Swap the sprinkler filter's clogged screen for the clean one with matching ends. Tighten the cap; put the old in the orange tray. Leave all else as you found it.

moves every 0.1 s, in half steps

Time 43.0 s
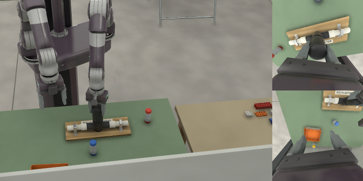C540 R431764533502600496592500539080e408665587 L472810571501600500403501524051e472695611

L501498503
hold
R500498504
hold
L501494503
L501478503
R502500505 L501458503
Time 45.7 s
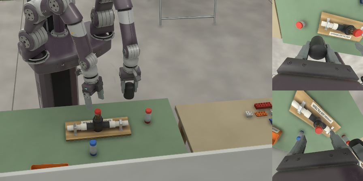C540 R471796573513599493552500586080e436677593 L509793593500600500402500481051e492679630

L497498501
R498498499
L498498499
hold
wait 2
R501514503498500499496
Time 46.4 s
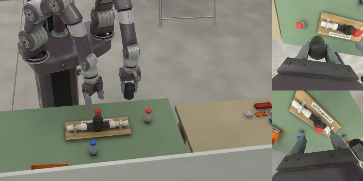C540 R471796572513599493552500586080e436677593 L509792593500600500402500481051e492679630

R504532502498498499490
R506546501
R508552502500500500495
R508556502
R505552503500500500497
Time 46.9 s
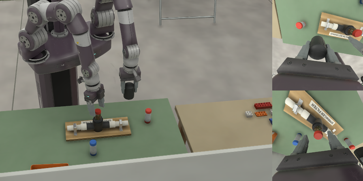C540 R473808572513599492551500586065e444686589 L509792593500600500402500481051e492679630

R505540503
R504528502
R501514503
hold
hold
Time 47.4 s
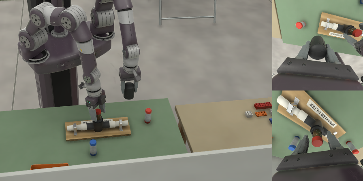C540 R474815572513599492551500586062e447692587 L509792593500600500402500481051e492679630

R497498501500500500460
R497498501500500500460
R499498502500500500460
R499498502498500499469
R499496502
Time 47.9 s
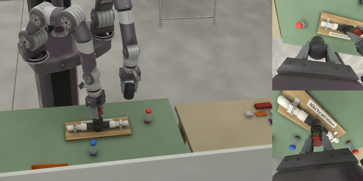C540 R474815572513599492551500586030e447692587 L509792593500600500402500481051e492679630

R499478502
R499456502
R500434500
R495426496500502500500
R482426474500510500500
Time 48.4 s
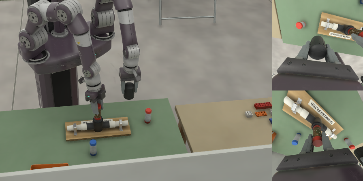C540 R474805572513599492551500586030e442684590 L509792593500600500402500481051e492679630

R466448451500518500500
R455480427500526500500
R447496411499532502500
R443500406499534502500
R438500406499534502500
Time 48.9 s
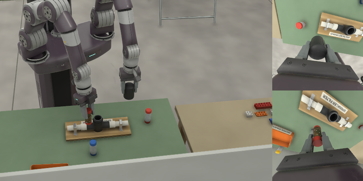C540 R463798552511599490570499571030e432680582 L509793592500600500402500481051e492679630

R439498409499532502500
R439498409499530502500
R440500407497530501500
R440502407497528501500
R440500407499526502500
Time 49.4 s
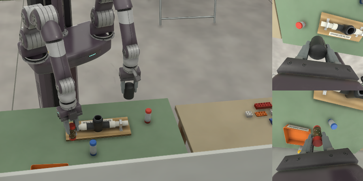C540 R448798527508599487587499549030e423684569 L509792593500600500402500481051e492679630

R440498407499526502500
R442500408499524502500
R444500409497522501500
R443502411497520501500
R445510416499518502500
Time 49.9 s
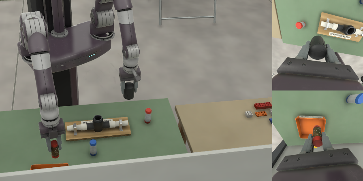C540 R433798501505599486595500530030e414692557 L509792593500600500402500481051e492679630

R459540438499514502500
R477566465497508501500
R489564486
R496546500
R499522506
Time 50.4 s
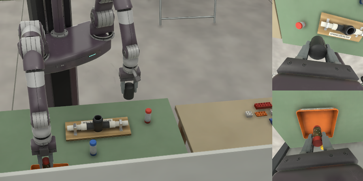C540 R427810491503599485597500523030e412705548 L509792592500600500402500481051e492679630

R500506504
hold
hold
R499512502 L516498512500494500500
R499530502501500498500 L535498523500488500500
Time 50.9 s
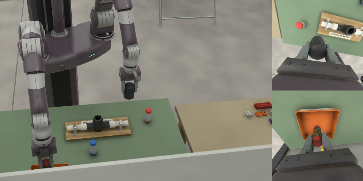C540 R427814492503599485597501523030e413707548 L510792593500600500402500479051e493678630

R500544504 L556500536500480500500
R500548504 L572500545500474500500
R501540503 L582498550501472498500
R499528502 L584498551501472498500
R499520502499500497500 L585498554501470498500
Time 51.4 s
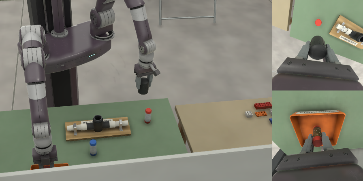C540 R427824492504599486597500523030e413716545 L527792603500600499408500460051e503679636

R499528502499500497532 L585498554501470498500
L586498552501470498500
R500508504500500500534 L584500551503470499500
R500478500 L581500548503472499500
R501452503500500500505 L572498545501474498500
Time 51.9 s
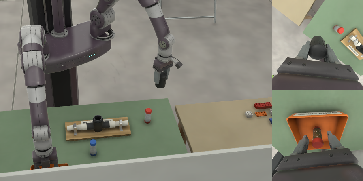C540 R427827492505599485597499523065e413718544 L552793618499600500424499434051e516682643

R504426506 L555496537499480497500
R514416518500496500500 L535498523501488498500
R539436539500488500500 L516498512501494498500
R565470560500482500500 L505498504
R576490572500478500500
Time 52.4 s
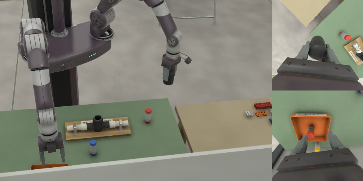C540 R435811499506599485595499530070e417702552 L561792623500600500432500427051e520684646

R580496574500476500503
R581500576500474500500e553480528 Le501502498
R579500575500474500500
R579498575501474498500
R579500575501472498500
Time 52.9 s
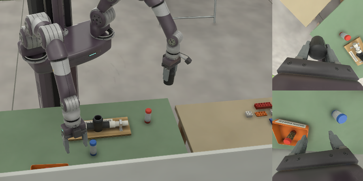C540 R455811517508599486587500550073e430697561 L561792623500600500432500427051e520684646

R579500575501472498500
R579500575501472498503
R579498575501472498500
R581498576501472498500
R581500576501472498500
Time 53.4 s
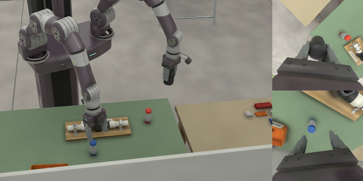C540 R478811539512599488570500572076e443696572 L561793623500600500432500427051e520684646

R579500575499472497500
R579500575499472497500
R579498575501474498503
R577498575501474498500
R580500574501474498500
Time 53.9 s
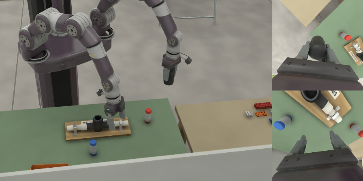C540 R497811557515598491552500585079e454698584 L561793623500600500432500427051e520684646

R580500574501474498500
R577498575501476498500
R577498575499478497500
R577500575499478497500
R577498572501480498500
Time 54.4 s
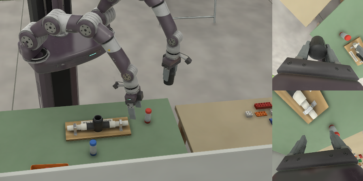C540 R521811579518598494530501595079e464705596 L561793623500600500432500427051e520684646

R568498566501482498500
R551498551501486498500
R533498533501490498500
R516500517
hold
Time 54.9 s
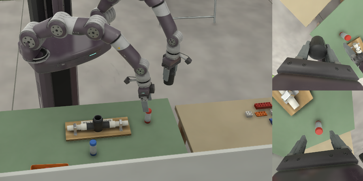C540 R533811591518598496519500598079e469711602 L561793623500600500432500427051e520684646

R497498501
hold
hold
hold
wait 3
R500518500501500498496
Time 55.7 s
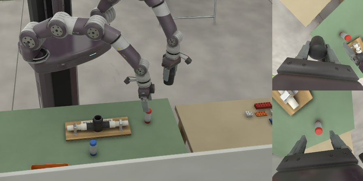C540 R533811591519598497519500598079e469711602 L561793623500600500432500427051e520684646

R504540502499500497488
R508554502
R510558502500500500495
R507552503
R504538502499500497500
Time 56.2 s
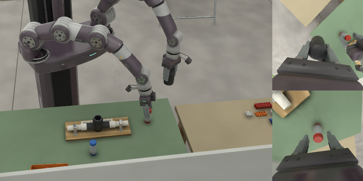C540 R536825591519598497519500598062e472724602 L561793623500600500432500427051e520684646

R501518503 L496496500
R499504502
hold
R497498501500500500460
R497498501500500500460
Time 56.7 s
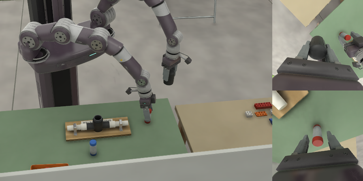C540 R536828591520598496519500598060e472726602 L561792623500600500432500427051e520684646

R497498501500500500460
R498496499500500500469
R498494499
R496474500
R489452499
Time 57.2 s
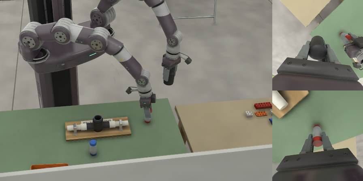C540 R536826591520598496519500598030e472725602 L561792623500600500432500427051e520684646

R464438492500502500500
R437432483500506500500
R416436476500510500500
R406442473501512503500
R402446473501512503500
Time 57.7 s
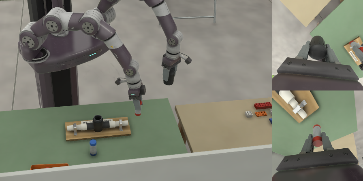C540 R523811587521598495524500597030e463701600 L561792623500600500432500427051e520684646

R400448472501512503500
R398456471501514503500
R395466470501516503500
R390480470499518502500
R392494471499518502500
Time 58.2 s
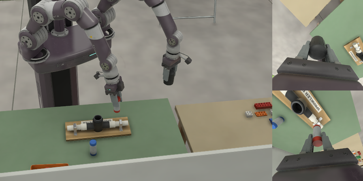C540 R494799578520598492538499592030e447684596 L561792623500600500432500427051e520684646

R403502471499518502500
R416508476501518503500
R437516483501514503500
R459520489499508502500
R477514493500504500500
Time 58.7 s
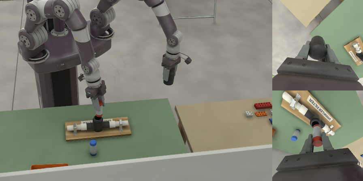C540 R475803572518598490550500587030e440682591 L561792623500600500432500427051e520684646

hold
hold
R497498501500500500500
R497500501
R499508502
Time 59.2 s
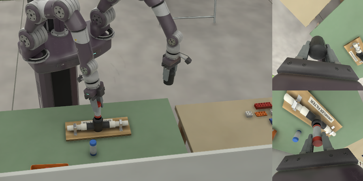C540 R474803572518598490550500586030e440683591 L561792623500600500432500427051e520684646

R498516504
R498520504
R497522501
R497528501
R497532501
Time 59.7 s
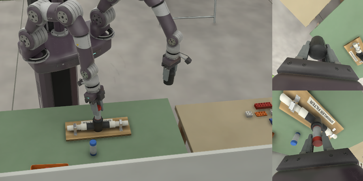C540 R474810572517598490550500586030e444687589 L561792623500600500432500427051e520684646

R497534501
R499534502
R499530502
R499524502
hold
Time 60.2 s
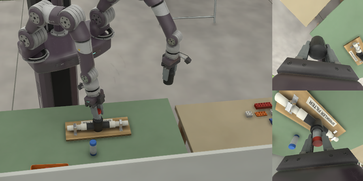C540 R474815572518598490550500586030e447692587 L560792623500600500432500427051e520684646

R500522500
hold
hold
R497510501 L480498486500506500500
R497500501500500500532 L457498473500514500500
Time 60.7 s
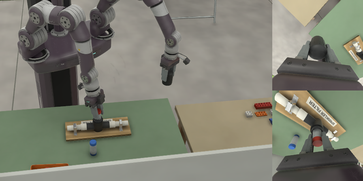C540 R474815572518598490550500586030e446692587 L559792622500600500431500428051e519683646

L434498462500522500500
R497494501500500500526 L416496453500528500500
R496476503 L405496448500532500500
R495456502500500500506 L401496446499534502500
R488434497500502500500 L401498446499532502500
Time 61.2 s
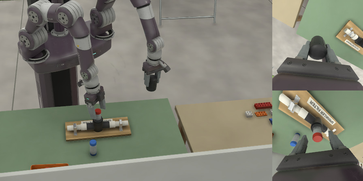C540 R474811572517598490550500586071e444688589 L538792609501600501414501449051e507680639

R479424488500508500505 L401498446499532502500
R451444472503518504500 L402498445499532502500
R422472459504526506504 L402498445499532502500
R409488450505530507500 L403500443499534502500
R407492449505534507505 L405500444498534504500
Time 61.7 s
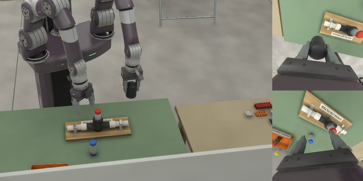C540 R457798562512599490567499574085e431678587 L509792593501600501402501480051e493679630

R407492449505536507500 L404498445498532504500
R408492452505534507504 L404498445499532502500
R410490452504534506500 L402498445499534502500
R413490454504536506503 L401500446499534502500
R419492457506534505500 L406500446499532502500
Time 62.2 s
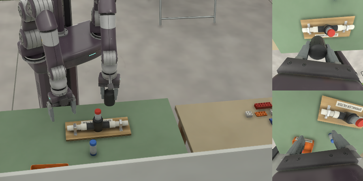C540 R434796549505600493587499549092e418675579 L483792578501600501401501511051e479681622

R425494462506530505500 L415504451499528502500
R442494472503524504500 L441524465498520504500
R462494482501516503500 L468546483496512503500
R482496491501508503500 L489558495497504501500
L498560499
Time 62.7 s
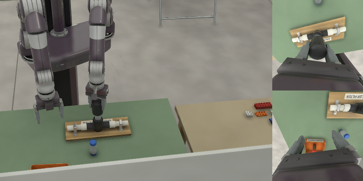C540 R423795543502600496594499535092e411675575 L472801571500600500403500524051e472689614

L501550503
L501532503
L500520504
L501516503
hold
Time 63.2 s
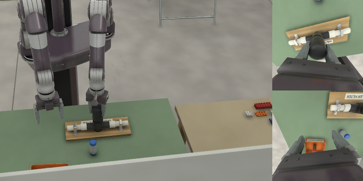C540 R423795543502600496594500535092e411675575 L472810571500600500403500523051e472695611

L501504503
hold
hold
hold
hold
R500498504
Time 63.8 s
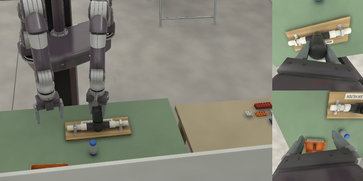C540 R423795543502600496594500535092e411675575 L472811571500600500403500523051e472696610

R502498505
hold
hold
hold
L499500502500546500500
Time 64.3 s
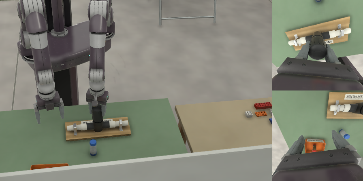C540 R424795544502600496594500535092e411675575 L472811571500600500404500527051e472696610

L499502502499592502500
L499502502499610502500
L499502502499610502500
L499502502499610502500
L498502504499612502500
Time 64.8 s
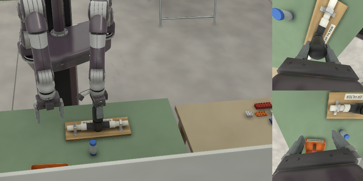C540 R423795544502600496594500535092e411675575 L472811571500600500473501596051e472696610

L498502504501612503500
L498502504501612503500
L498502504501612503500
L498502504502610501500
L498502504502610501500
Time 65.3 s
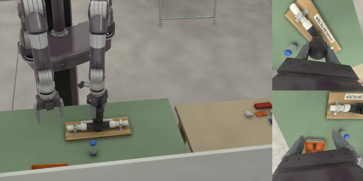C540 R424795544502600496594500535092e411675575 L472811571500600499570500572051e472696610

L498502504502610501500
L498502504502612501500
L498502504502612501500
L498502504502612501500
L498502504502610501500
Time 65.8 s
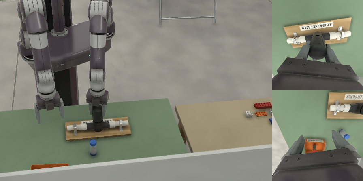C540 R424795544502600496594500535092e411675575 L472811571500600499597500476051e472696610

L498502504502610501500
L498502504503612499500
L498502504503612499500
L498502504503612499500
L498502504503612499500
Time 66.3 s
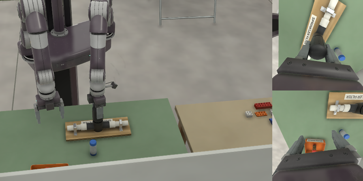C540 R424795544502600496594500535092e411675575 L472812571500600499528499404051e472696610

L498502504503610499500
L498502504503610499500
L498502504501610498500
L499502502501612498500
L499502502501610498500
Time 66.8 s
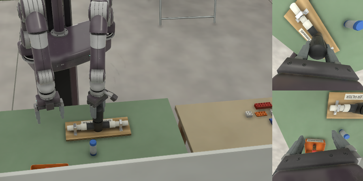C540 R424795544502600496594500535092e411675575 L472812571500600500431500427051e472696610

L499502502500610500500
L499502502500604500500
L499502502500564500500
L499502502500522500500
hold
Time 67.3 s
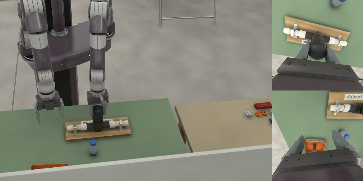C540 R424795544502600496594500535092e411675575 L472812571500600500402500479051e472697610

hold
L499498502500500500500
hold
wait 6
L499498502500500500512
hold
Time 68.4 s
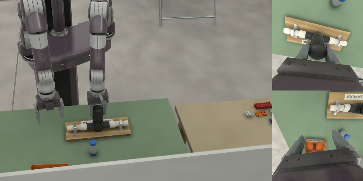C540 R424795544502600496594500535092e411675575 L472812571500600500402500479051e472697610

hold
hold
hold
L502500505500472500500
L500502504501430498500
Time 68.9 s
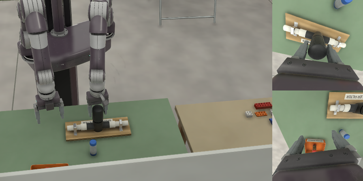C540 R423795544502600496594500535092e411675575 L472812571500600500407500464063e472697610

L499502502501404498500
L499500502498396499500
L501498503498396499500
L501498503500398500500
L501498503500398500500
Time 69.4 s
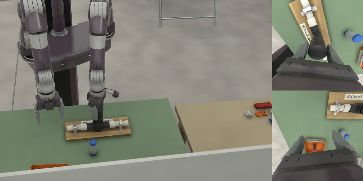C540 R423795544502600496594500535092e411675575 L472812571500600500475500403063e472697610

L501498503501396498500
L501498503501396498500
L499498502500396500500
L500498504500396500500
L500498504500396500500
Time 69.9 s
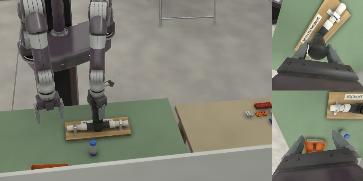C540 R423795543502600496594500535092e411675575 L472812571500600500567500426063e472697610

L501498503498396499500
L499498502499398497500
L499498502500396500500
L501498503500398500500
L501498503500398500500
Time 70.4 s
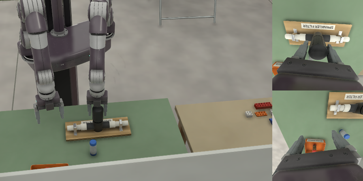C540 R423795543502600496594500535092e411675575 L472812571500600500600500504063e472697610

L501498503500396500500
L501498503500396500500
L501498503500398500500
L499498502500398500500
L499498502498396499500
